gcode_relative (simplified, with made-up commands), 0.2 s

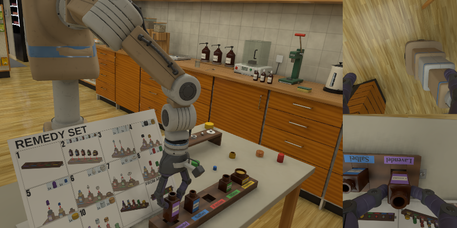R 170 -616 91, 0 0 -100, -96 -26 0, 26, tips 0 -23 145, 0 20 145. L 345 322 418, 0 0 -100, 0 -100 0, 126, tips 0 75 146, 0 -74 147. Base. Camera -142 -1148 547, 45 83 -33, 89 -46 6

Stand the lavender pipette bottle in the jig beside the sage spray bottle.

T1 G91 G1 X1.5 Y0.8 Z0.0 A0.0 B0.0 C0.0 S11.2
